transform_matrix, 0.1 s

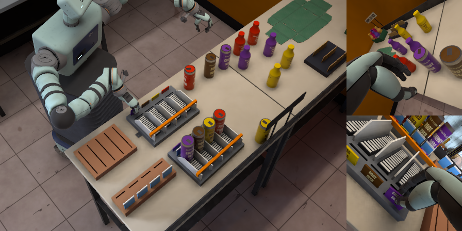R 455 -114 55, 0 8 -100, 98 -21 -2, 0, tips 13 34 104, 18 46 105, 4 44 102. L 551 342 213, 0 0 -100, -83 -56 0, 23, tips 13 -22 104, 20 -57 105, 5 -57 105. Base. Camera 1129 -915 1511, -29 49 -82, 86 51 0
right matrix: 0.214 0.977 0.001 0.455 0.973 -0.214 0.085 -0.114 0.083 -0.017 -0.996 0.055; gripper: 0.000; thumb: 0.013 0.034 0.104; index: 0.018 0.046 0.105; middle: 0.004 0.044 0.102
left matrix: 0.559 -0.829 0.004 0.551 -0.829 -0.559 0.000 0.342 0.002 -0.004 -1.000 0.213; gripper: 0.023; thumb: 0.013 -0.022 0.104; index: 0.020 -0.057 0.105; middle: 0.005 -0.057 0.105
base: 0.000 0.000 0.000

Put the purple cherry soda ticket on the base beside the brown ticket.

right matrix: 0.216 0.976 -0.002 0.455 0.973 -0.215 0.085 -0.115 0.083 -0.020 -0.996 0.047; thumb: 0.012 0.047 0.099; index: 0.018 0.041 0.103; middle: 0.004 0.038 0.100
left matrix: 0.558 -0.830 0.005 0.551 -0.830 -0.558 0.001 0.342 0.002 -0.004 -1.000 0.213; thumb: 0.012 -0.021 0.104
